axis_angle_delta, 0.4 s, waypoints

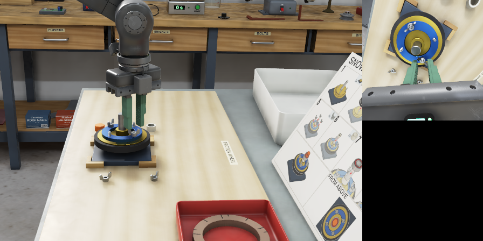R 557 -26 101, 0 0 -100, 83 56 0, 20. Base. Camera 581 -1016 500, 7 93 -37, 100 -7 4

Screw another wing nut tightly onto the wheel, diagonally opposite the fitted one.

position: 0.0 0.0 0.0; rotation: 0.00 0.00 1.00 25.9
base: 0.0 0.0 0.0
